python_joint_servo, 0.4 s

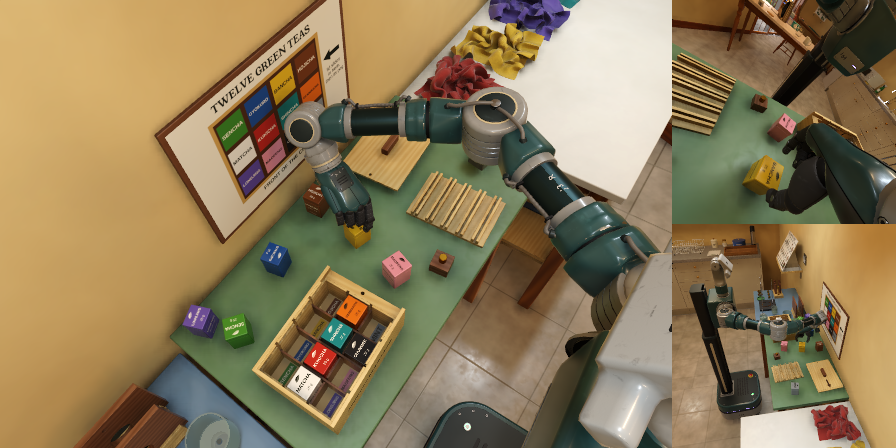R joints 91 37 -99 62 122 -110 -133, 536 -213 93, -2 2 -100, -95 32 3, 36, tips 15 11 125, 15 82 126, 6 44 74, -10 40 66, -21 39 59. Torso joints 625. Base. Camera 220 189 887, 36 -39 -85, -82 -57 -9
arm.servo_j([1.583, 0.637, -1.723, 1.090, 2.130, -1.915, -2.321])
arm.gripper.move(0.036)
arm.move_thumb(0.015, 0.011, 0.125)
arm.move_index(0.015, 0.082, 0.126)
arm.move_middle(0.006, 0.044, 0.074)
arm.move_ring(-0.010, 0.040, 0.066)
arm.move_little(-0.021, 0.039, 0.059)
torso.move(0.625)
base.move(0.000, 0.000, 0.000)

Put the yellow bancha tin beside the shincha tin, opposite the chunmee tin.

arm.servo_j([1.576, 0.638, -1.728, 1.083, 2.124, -1.907, -2.328])
arm.gripper.move(0.037)
arm.move_little(-0.022, 0.039, 0.059)
